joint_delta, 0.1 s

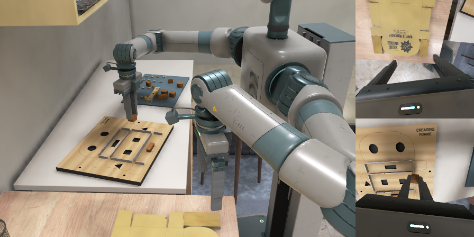R joints 79 47 -75 118 87 -100 -73, 529 -231 96, -1 -1 -100, -60 -80 1, 26. L joints 108 78 -85 141 110 -100 66, 355 365 207, 0 0 -100, 0 -100 0, 128. Torso joints 699. Base. Camera 516 980 761, -12 -86 -50, -99 16 -3

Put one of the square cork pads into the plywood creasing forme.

R506413493469489496504474 L500501500500500500499500 B500500500
